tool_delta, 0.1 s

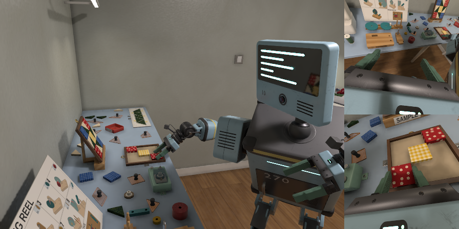R -77 609 1173, -78 60 -19, -24 1 97, 56. L 334 389 581, -82 54 19, 21 -3 98, 110. Base. Camera 637, 0 31 95, 100 0 0

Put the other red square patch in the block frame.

R500500499500500500515 L500500500 B500500500
